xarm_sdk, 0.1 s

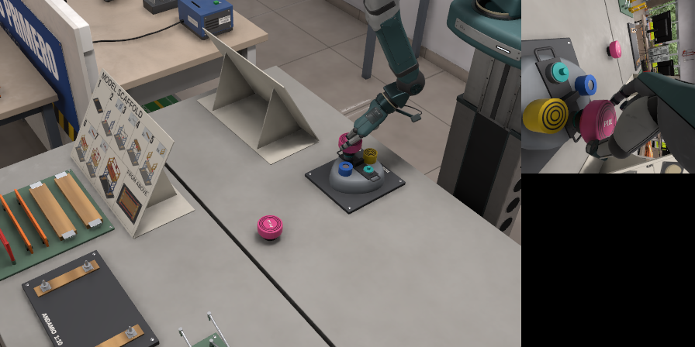R 387 -140 119, 11 -49 -87, 98 22 0, 40, tips 14 11 124, 15 86 126, 7 45 62. Base. Camera 1435 915 1269, -43 -62 -66, -82 57 0
arm.set_servo_cartesian([386.7, -139.9, 119.2, -179.9, 30.1, 102.5])
arm.set_gripper_position(354)
arm.move_thumb(14.0, 10.8, 124.2)
arm.move_index(15.0, 86.1, 125.6)
arm.move_middle(6.6, 45.3, 62.2)
base.move(0.0, 0.0, 0.0)

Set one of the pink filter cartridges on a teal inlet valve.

arm.set_servo_cartesian([386.7, -139.9, 107.2, -179.9, 30.2, 102.5])
arm.set_gripper_position(219)
arm.move_thumb(14.4, 26.1, 122.3)
arm.move_index(16.0, 70.9, 124.8)
arm.move_middle(6.7, 45.4, 62.1)
